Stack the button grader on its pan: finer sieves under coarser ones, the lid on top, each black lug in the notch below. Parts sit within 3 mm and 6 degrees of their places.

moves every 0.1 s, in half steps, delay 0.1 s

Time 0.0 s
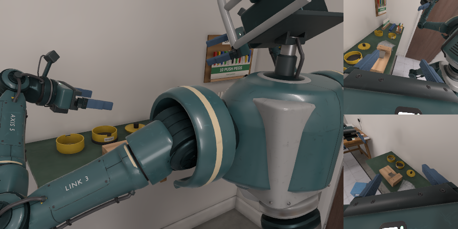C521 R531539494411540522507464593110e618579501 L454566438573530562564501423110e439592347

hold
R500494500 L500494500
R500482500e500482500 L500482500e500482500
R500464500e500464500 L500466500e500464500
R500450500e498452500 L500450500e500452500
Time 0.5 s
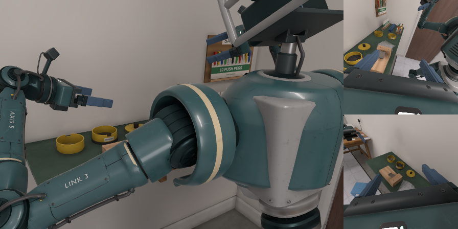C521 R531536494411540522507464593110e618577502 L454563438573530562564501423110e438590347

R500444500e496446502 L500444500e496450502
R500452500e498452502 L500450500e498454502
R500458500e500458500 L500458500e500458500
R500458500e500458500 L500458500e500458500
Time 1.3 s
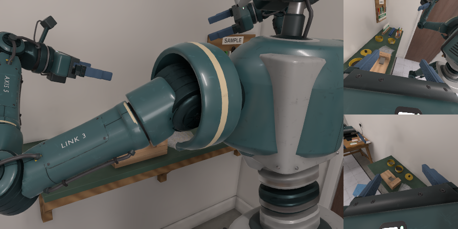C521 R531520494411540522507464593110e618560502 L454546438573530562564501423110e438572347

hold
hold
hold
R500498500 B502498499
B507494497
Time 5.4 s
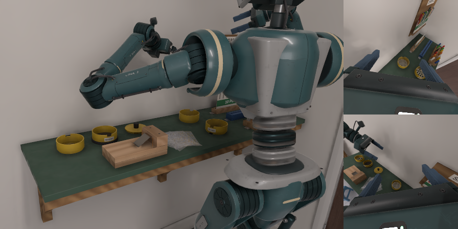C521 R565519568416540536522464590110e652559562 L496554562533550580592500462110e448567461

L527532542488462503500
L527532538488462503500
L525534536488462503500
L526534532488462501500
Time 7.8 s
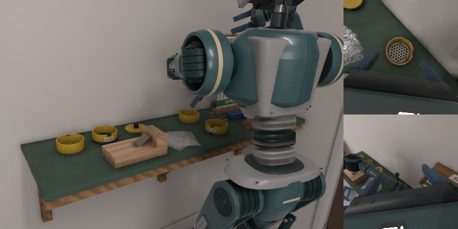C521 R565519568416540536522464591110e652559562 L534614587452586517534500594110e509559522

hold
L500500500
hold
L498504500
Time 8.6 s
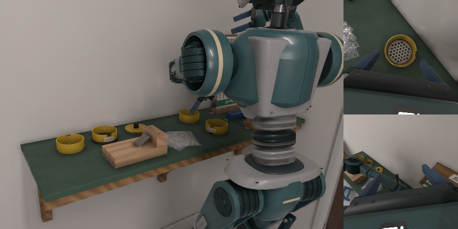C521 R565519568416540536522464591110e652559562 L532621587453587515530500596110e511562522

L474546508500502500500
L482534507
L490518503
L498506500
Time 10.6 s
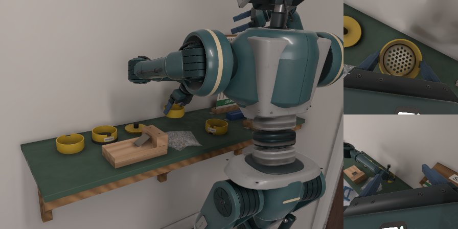C521 R565519568416540536522464591110e652559562 L505620576464587534569500572100e472559506

L441486460500540500500
L441488460498538500500
L439488460498538500500
L439488460500538498500
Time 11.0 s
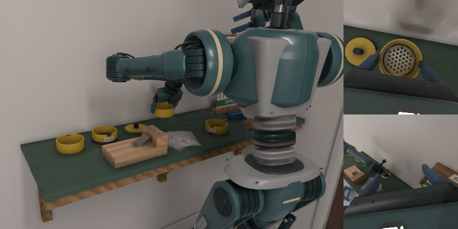C521 R565519568416540536522464591110e652559562 L492617568475587543587501550100e457555490

L439488460500538498500
L441490460500538500500
L441492460500540500500
L441492458500540500500e476474419
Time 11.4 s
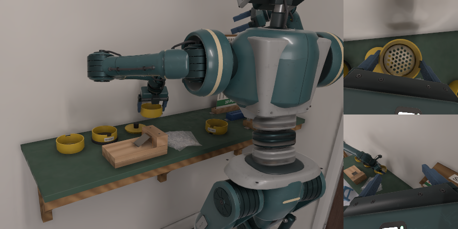C521 R565519568416540536522464591110e652559562 L480615560488587548597500524100e447551472

L439492458500540500500
L441492458500538500500
L439494458500538500500
L439496456500540500500
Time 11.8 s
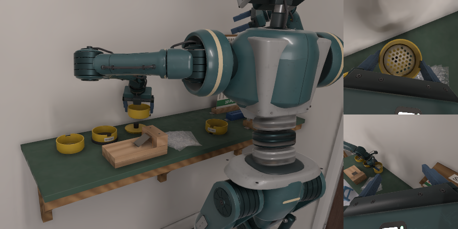C521 R565519568416540536522464591110e652559562 L467613551502587549600500496100e443546456

L439496456500540500500
L441496456500540500500
L441498456500540500500
L441498456500540500500
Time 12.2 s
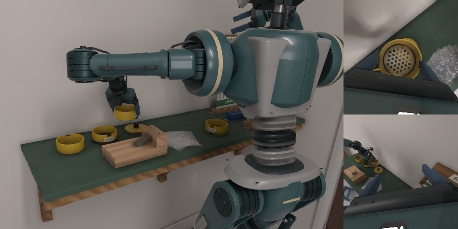C521 R565519568416540536522464591110e652559562 L455613542516587547595500468100e442545444

L441500456500540500500
L439502456500540500500
L439504456500542500500
L439504456500540502500
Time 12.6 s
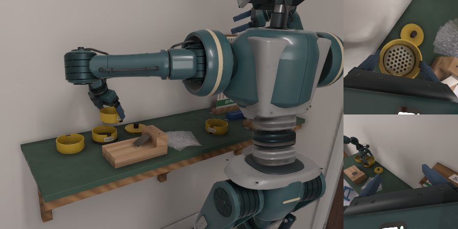C521 R565519568416540536522464591110e652559562 L442613533528587540582500443100e443545440

L441508454500540502500
L443510456500538500500
L453510465500532500500
L466506476500522500500
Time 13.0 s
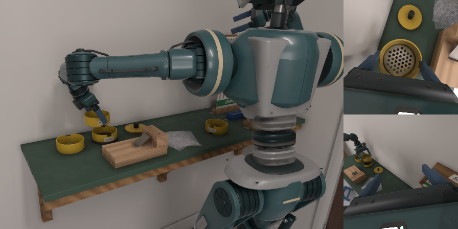C521 R565519568416540536522464591110e652559562 L430614523538587531563500422100e443547443

L483502487500512502500
L494500494
Le498492502
hold
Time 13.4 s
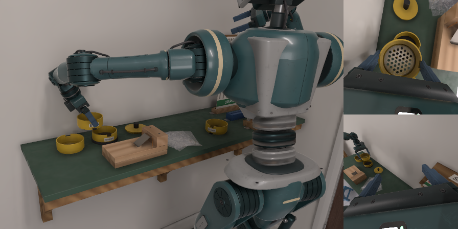C521 R565519568416540536522464591110e652560562 L425615520541587527554500416100e442547445

hold
hold
L518502503500500498500
L537506509
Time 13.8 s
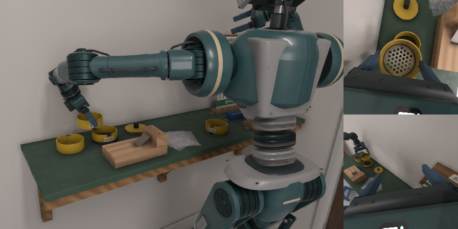C521 R565519568416540536522464591110e652560562 L425615520541587527554500416100e442547445

L553508514502500496500
L555512514
L545518509
L528522506500500498500
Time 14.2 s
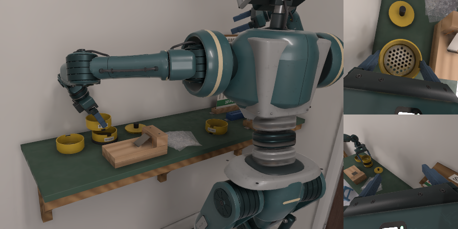C521 R565519568416540536522464591110e652560562 L434617523543586528555500416100e443547443

L512520503
L504520502
L500518498
L500516498
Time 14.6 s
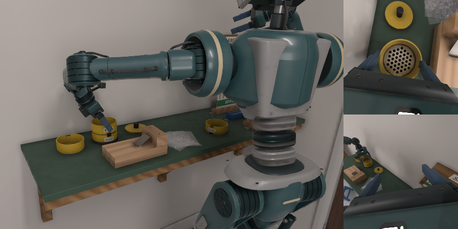C521 R565519568416540536522464591110e652560562 L438621524543586527555499416100e443548444

L500510500
hold
hold
hold
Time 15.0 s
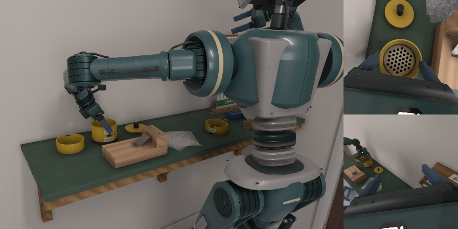C521 R565519568416540536522464591110e652560562 L438623523542586528555500416100e443549444

L498500500500500500500
hold
hold
hold
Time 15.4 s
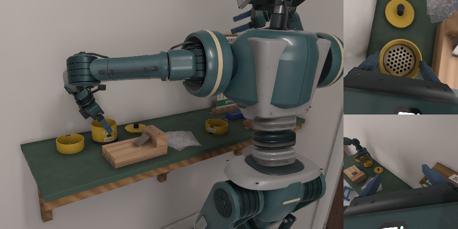C521 R565519568416540536522464591110e652560562 L438623524542586528555500416100e443549444

L500502500500500500511
hold
hold
hold
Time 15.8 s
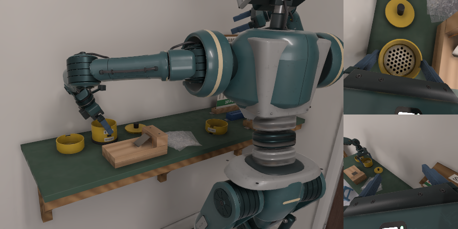C521 R565519568416540536522464591110e652560562 L438623524542586528555500416110e443549444

L500498500
L494484494500500498500
L481464485
L478442475
L490426469
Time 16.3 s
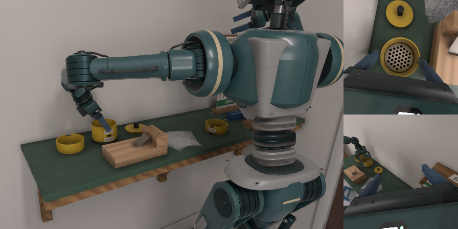C521 R565519568416540536522464591110e652560562 L435618522543586528555500416110e443548443

L528430472500496500500
L573448481498490500500
L604468495498488500500
L613484506498486500500
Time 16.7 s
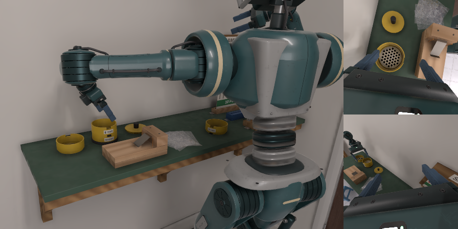C521 R565519568416540536522464591110e652560562 L444605517541586530559500419110e444543432

L615496516500486500500
L616502522500486500500
L616504524498488500500
L614506526498488500500
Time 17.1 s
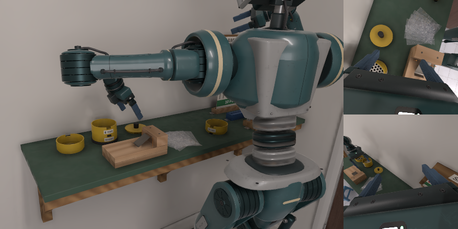C521 R565519568416540536522464591110e652560562 L468605520537587533566500425110e445543428

L612510528500486500500
L612512528500486500500e490508563
L612512530498486500500e492510581
L611512532498486500500e495514593
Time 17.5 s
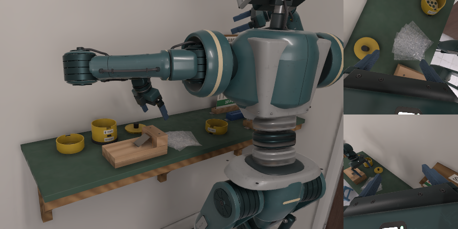C521 R565519568416540536522463590110e652560562 L492607526533587536573500432110e443545437

L609516534498486500500e501522604
L609516536500486500500e512528615
L609516536500486500500e525532623
L609516538498486500500e537538626
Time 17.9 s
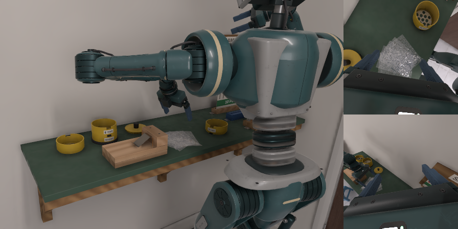C521 R565519568416540536522464590110e652559562 L514610533530588538579500439110e443549459

L607514540498486500500e551536627
L605514545500486500500e565536622
L604514549500486502500e574534615
L602512551500486502500e586534606
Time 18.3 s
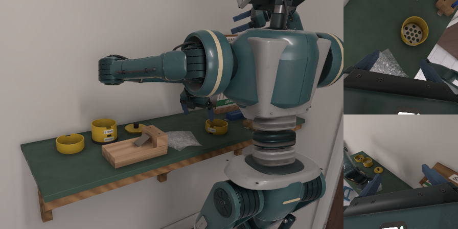C521 R565519568416540536522464591110e652559562 L537613542525588540585500447110e453556485

L585508546500488500500e578524583
L565506537500492500500
L536504524500494500500
L515500509
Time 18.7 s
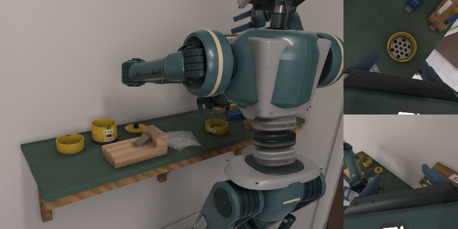C521 R565519568416540536522464590110e652559562 L553615551522589541589500454110e469561503

hold
hold
hold
hold
L503518510500502500500
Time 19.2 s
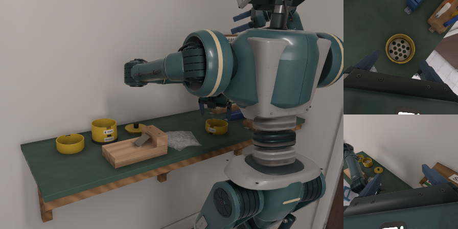C521 R565519568416540536522464591110e652560562 L554615551521588541589500455110e471562504

L505536518
L510546523
L510548523
L510546523
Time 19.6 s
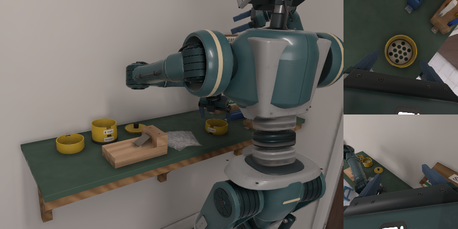C521 R565519568416540536522464591110e652560562 L555621554522589541589500454110e473565505

L509542519
L509532515
L507524512
L502512506
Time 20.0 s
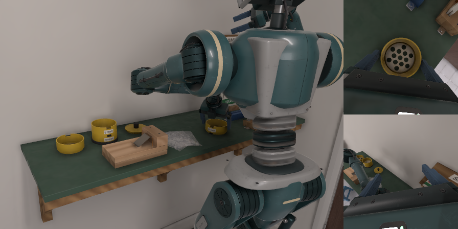C521 R565519568416540536522464591110e652559562 L557629559522589541589500454110e477570506

hold
L500500500
L500500500500500500478
hold
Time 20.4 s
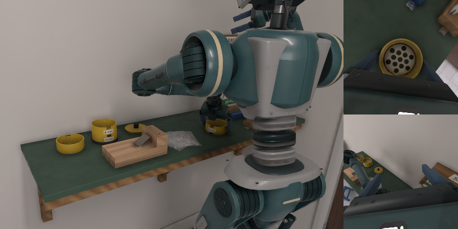C521 R565519568416540536522464591110e652559562 L557631559522589541589500454110e478570506

hold
hold
hold
hold
L498496498
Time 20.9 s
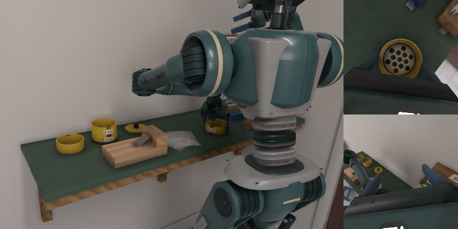C521 R565519568416540536522464591110e652560562 L557631559522589541589500454101e478570506

L489480489500496500500
L474460478502490500500e471478490
L452444467502482500500
L431438461500474500500
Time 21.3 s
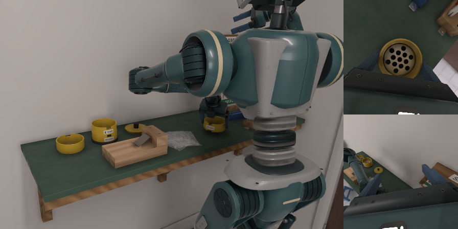C521 R565519568416540536522464591110e652560562 L554626556520588543591500458101e475569505

L419438458498470500500
L413444458498468500500
L409450460500468500500e440466442
L405452461500468500500
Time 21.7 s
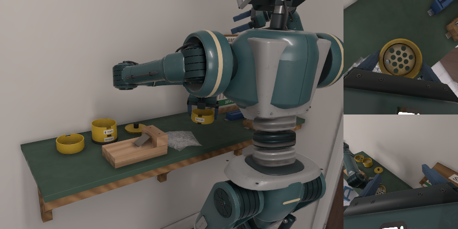C521 R565519568416540536522464591110e652560562 L537614548511588546598499478101e463563496

L403454461498470500500
L401456461498470502500
L399460461500468502500
L399464461500468500500
